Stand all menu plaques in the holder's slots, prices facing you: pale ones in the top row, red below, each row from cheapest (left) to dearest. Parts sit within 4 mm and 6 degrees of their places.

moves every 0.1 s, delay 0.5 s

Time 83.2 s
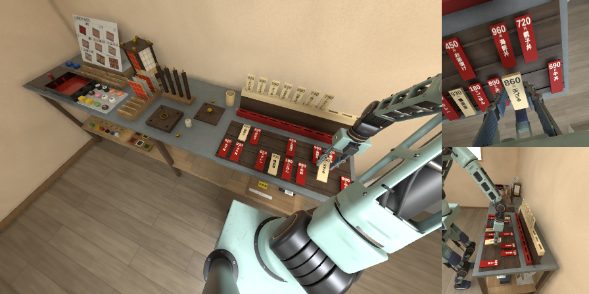C558 R622651323497599489592499460041e588519285

R512472531515505491500
R511473531515505491500
R511473531515505491500
R512474531515504491500
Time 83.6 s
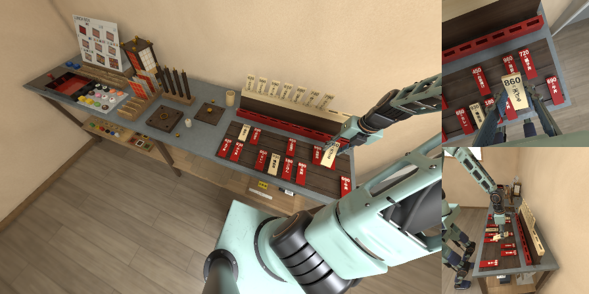C558 R627638335508599513588499453041e581511276

R512476531515503490500
R511478530515502490500
R509481528515501490500
R510485526515500490500
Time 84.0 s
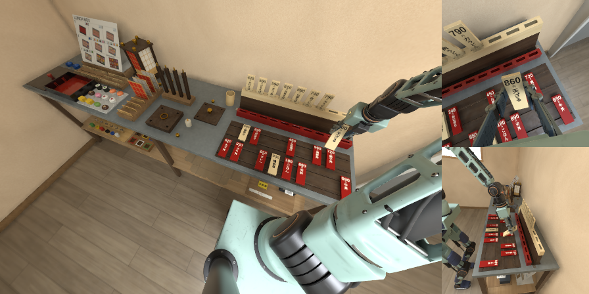C558 R632626349522592533584499446041e575507272

R511488526515498490500
R511493527515495491500
R512495526515493491500
R511498524515492492500e531517504
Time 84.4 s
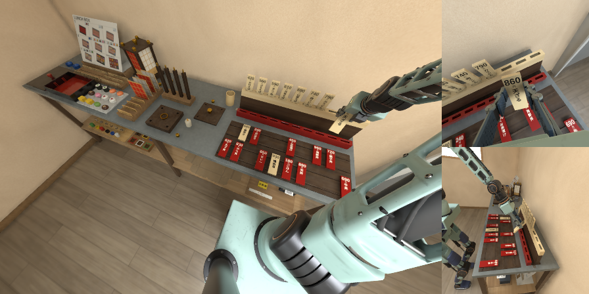C558 R637614364538575553582499442041e571505273

R510501523514491492500
R511504525513491493500
R512507524511492495500
R508508515507495497500
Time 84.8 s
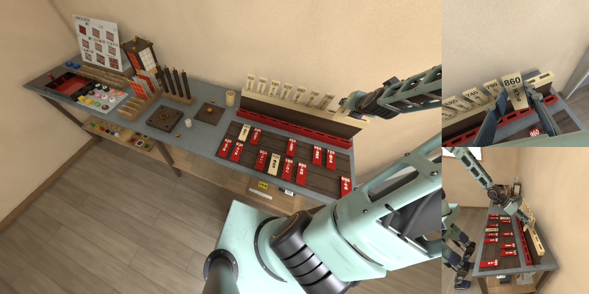C558 R642611374544558568584500446041e576508274

R503508505
R500506500
R500505499
hold
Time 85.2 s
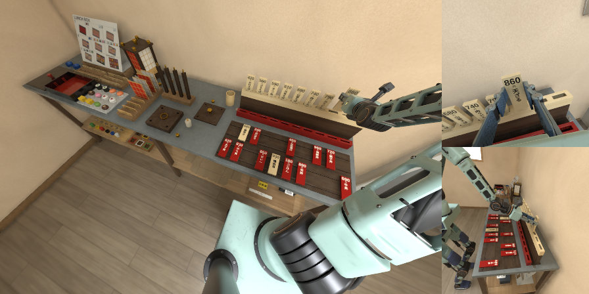C558 R647612385539539583591500458041e590516277

R500502500
hold
hold
hold
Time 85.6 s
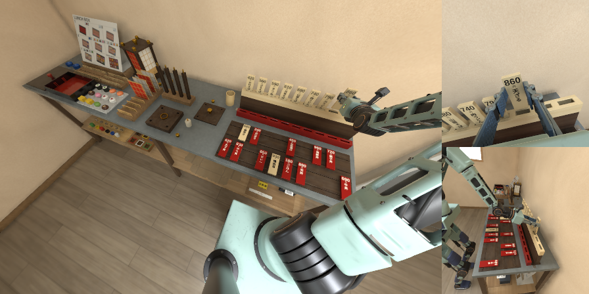C558 R648615387537534586592500460041e596522279

R499501499500501500500
R498503498499502500500
R498504498
R499506499
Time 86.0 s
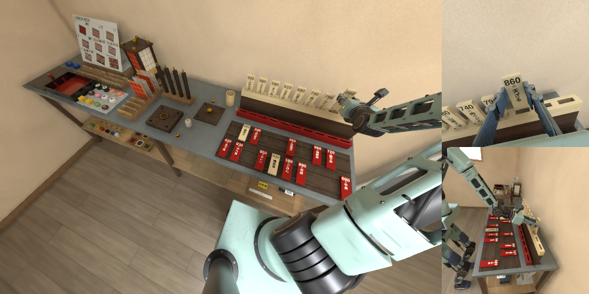C558 R648616387538534586592500460041e597523279

R500511500
R500516500
R500520500
R500519500
R500512500
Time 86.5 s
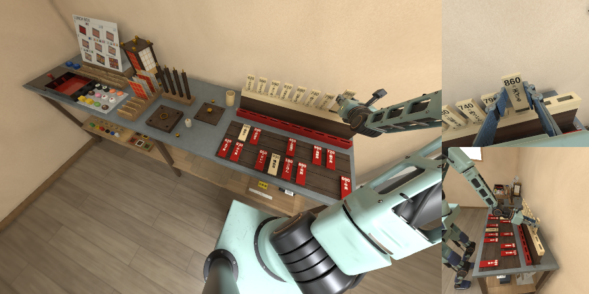C558 R647617387539535585591499458041e596523280

hold
hold
hold
hold
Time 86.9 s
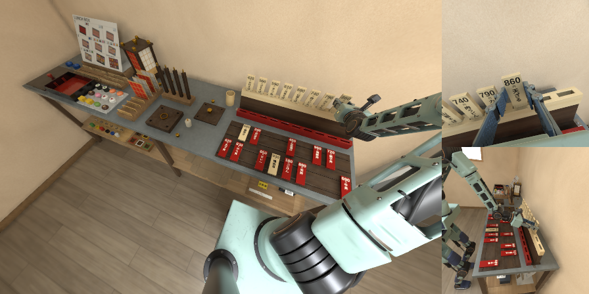C558 R647623387539535585591499459041e598526283

R499501500500500500514
hold
R500500500
hold
hold
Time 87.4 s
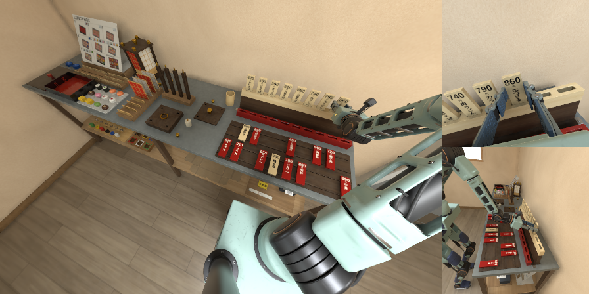C558 R647626387539535585591499459041e600528284

hold
hold
hold
R495498489495500502500
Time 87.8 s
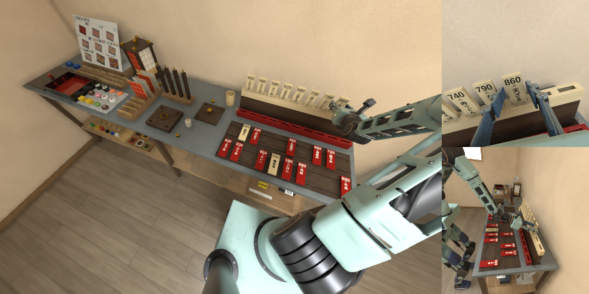C558 R647626387539535585591499459055e600528284

R490497478490501504500
R487495475487502506500
R485496477485502507500
R479496478484502508500
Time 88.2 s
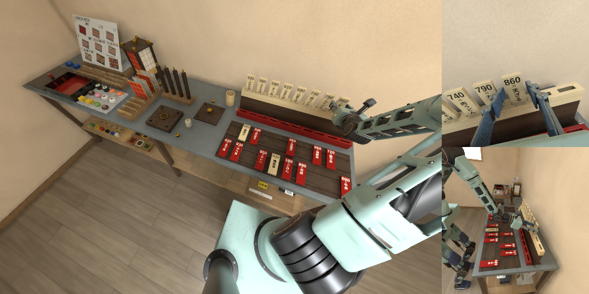C558 R647626387539535585591499459055e600528284

R473495478483502508500
R468496479483501508500
R466497481483501508500
R464498480483500508500
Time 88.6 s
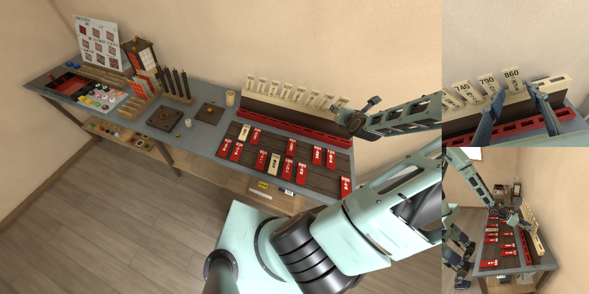C558 R642625377537553576590499457055e590517278

R461500478484499508500
R461505476484499508500
R461511476483499508500
R462518477483498508500
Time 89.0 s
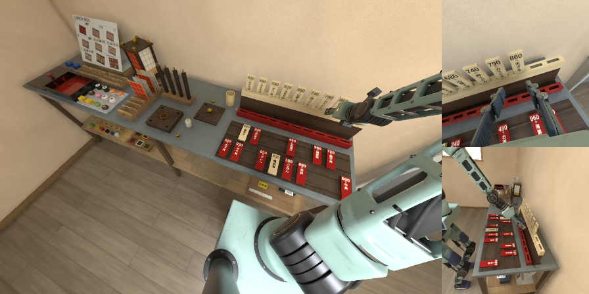C558 R631623368532571562589499455055e580510274

R461524477483498508500
R461527477483498508500
R462527477484498508500
R463527477484499508500
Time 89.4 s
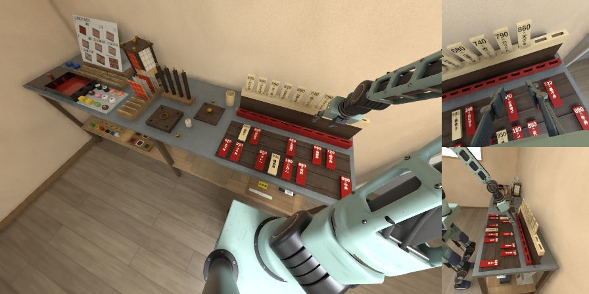C558 R612625357521589540590498456055e568504271

R462527478484499508500
R464527483484498507500
R468527487483498508500
R474528491483499508500
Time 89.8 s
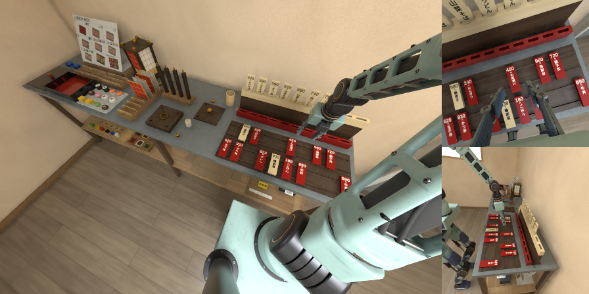C558 R595636347509598517591498459055e568505276

R480528494484500508500
R488527496486500507500
R495524498487500506500
R499515500
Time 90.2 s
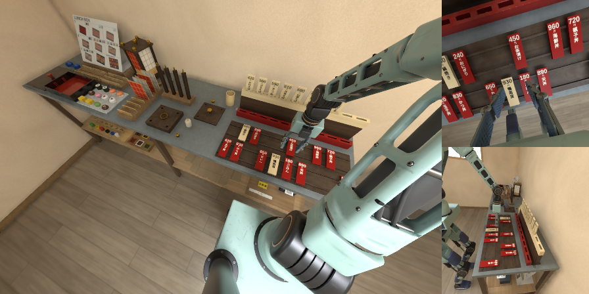C558 R581646339500600496592499461055e569509284

R500505500498500501500
hold
R500500500
R500502501
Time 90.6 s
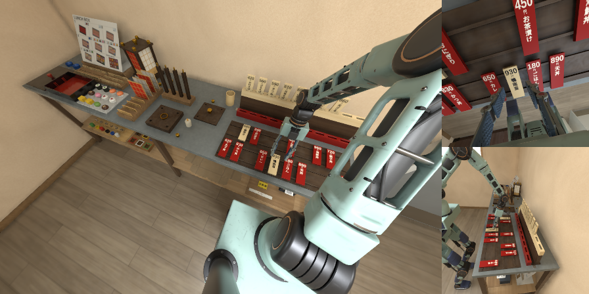C558 R573659337488594470592500461055e577526302

R499510500
R498519498500499500500
R498523499
R500521500
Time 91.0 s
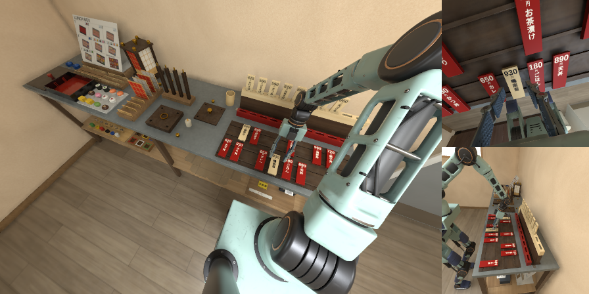C558 R573660337487594468592500461055e578528304

R500513500
hold
hold
hold
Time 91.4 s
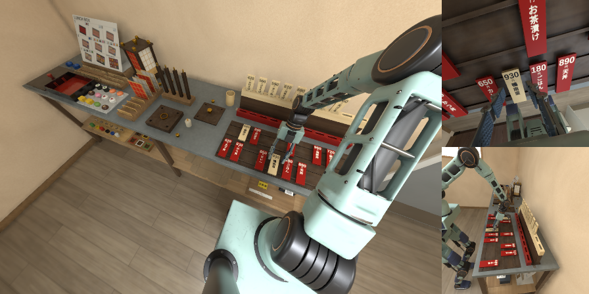C558 R572666337487594468593500462055e578530306

R500500500500500500460
R500500500500500500460
R500500500500500500460
R500500500500500500460
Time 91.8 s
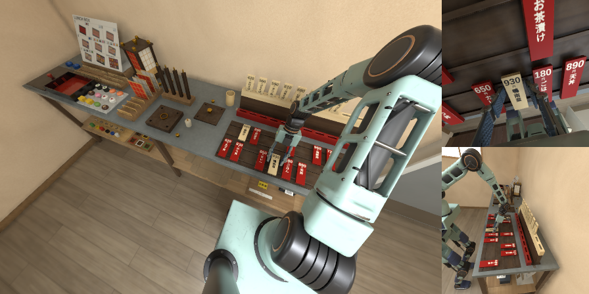C558 R572671337487594468593500462055e579534309

R500500500500500500490
R500500500500500500490
R500497500501500500490
R501483501502500499500
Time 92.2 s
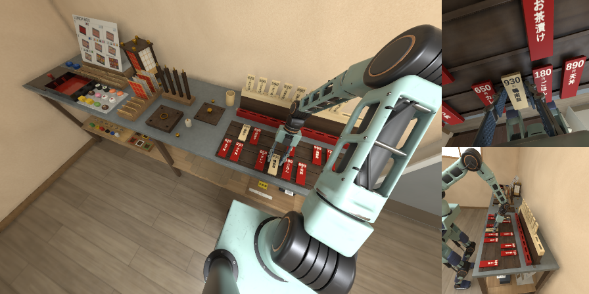C558 R572671337487594468593500462041e579534309

R503468502504500498500
R509463503509501496500
R517466505513501494500
R526468508515502493500
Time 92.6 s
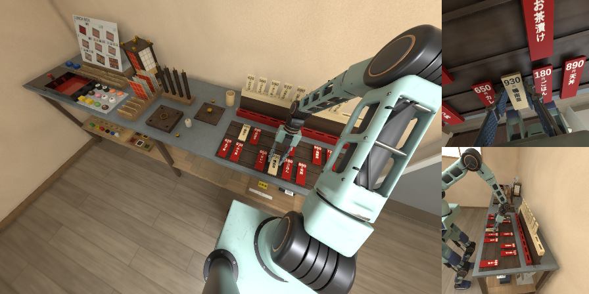C558 R572671336487594468593500462041e579534309

R533469511516504493500
R538470513516505493500
R541471515515506492500
R542471517514507492500
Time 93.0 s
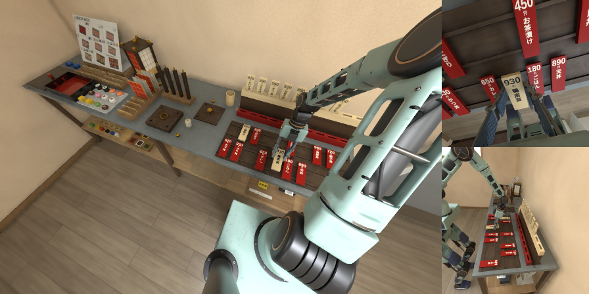C558 R575658338492597478592499461041e576523301

R542472517514506492500
R543472517515506491500
R543473518515507490500
R543473518515507490500
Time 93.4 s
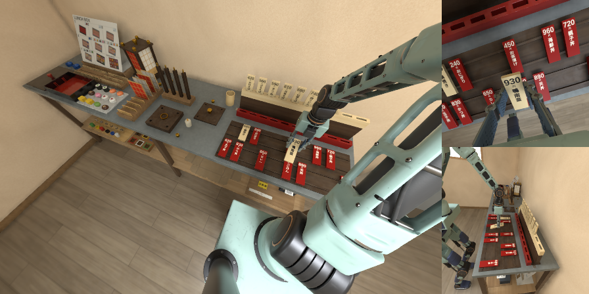C558 R593643344504600505589499454041e571509283

R544473519514506490500
R544474518514505490500
R544475518515504489500
R543478516515503489500
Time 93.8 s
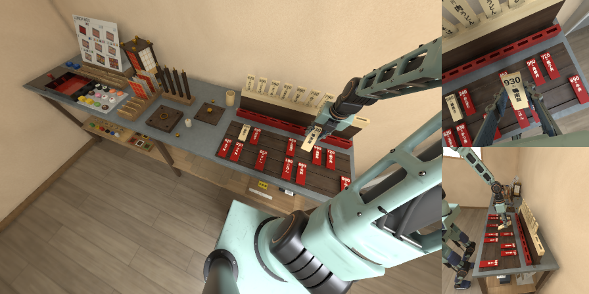C558 R611630351518595526584499446041e569506275

R543481515515501489500
R543485514515499489500
R539489514515496489500
R533492517514493489500e527512502
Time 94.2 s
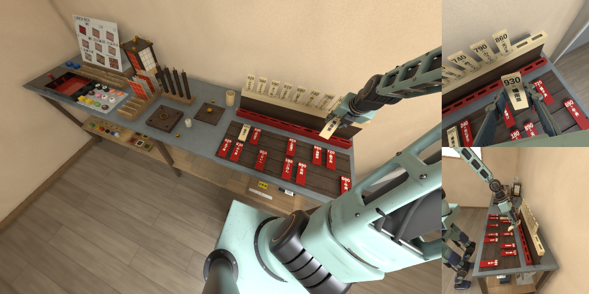C558 R628620358532585541580499440041e568505273

R527496519514492491500
R521500520514491492500
R516502520514490492500
R512505522512489493500
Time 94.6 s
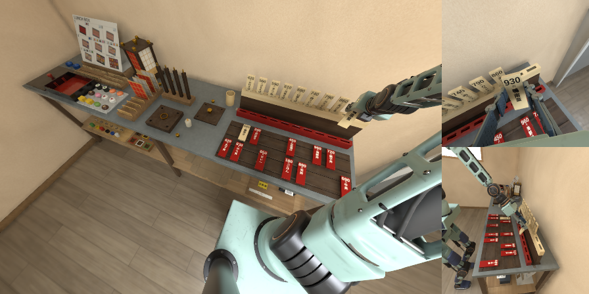C558 R647612365545568559580500439041e573506273

R511508523510490495500
R507509515506494497500
R503508505
R500505500
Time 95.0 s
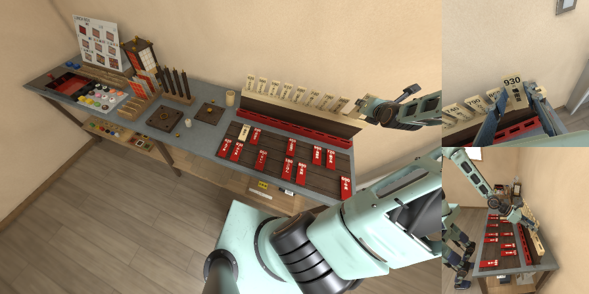C558 R659610373544547576586500450041e586513274

R499505500
R500504500
R500502500
R500501500501500500500
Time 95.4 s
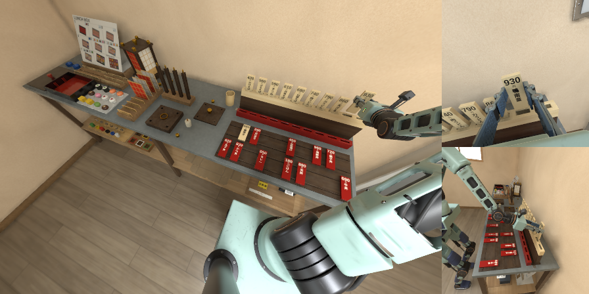C558 R662614381537535586592499460041e599523276

hold
hold
hold
hold
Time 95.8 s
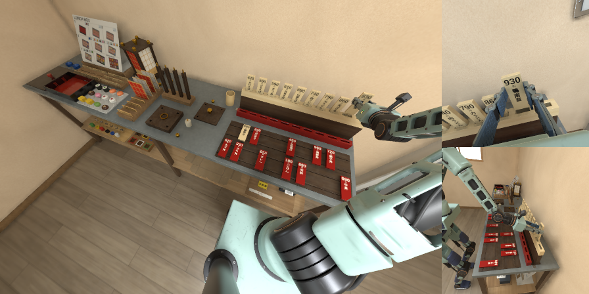C558 R663616381538535586592499460041e600525277

R500501499499501501500
R499502498499502501500
R499504498
R500506500
R500511500
R499516500
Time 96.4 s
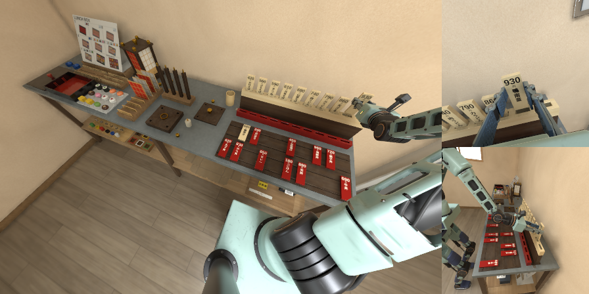C558 R663616381538534586592500460041e600525277

R499520500
R500520500
R501511500
R500503499
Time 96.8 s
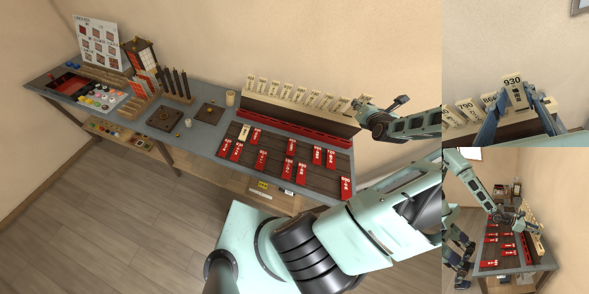C558 R663617380539535585591500459041e600525278

hold
R500500500
R500500500499500500514
hold
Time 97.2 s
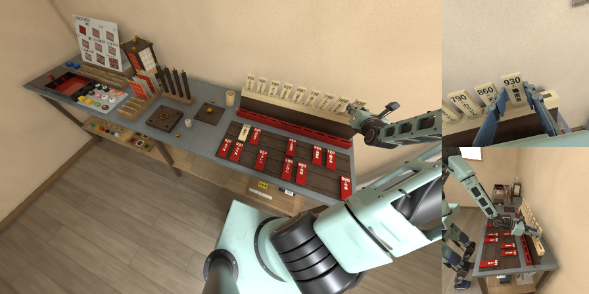C558 R662625380539535585591500459041e603530281

R500499500500500500500
R500500500
hold
hold
hold
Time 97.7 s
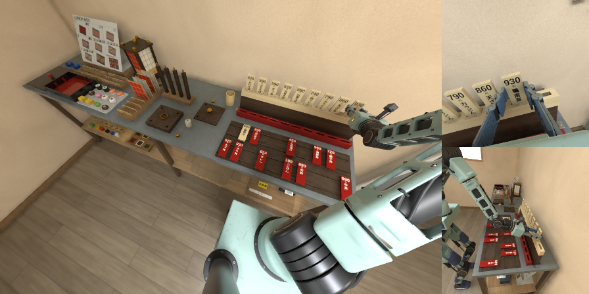C558 R662626380539536585591500459043e603530281

hold
hold
R495498489496501502500
R490497478491503504500
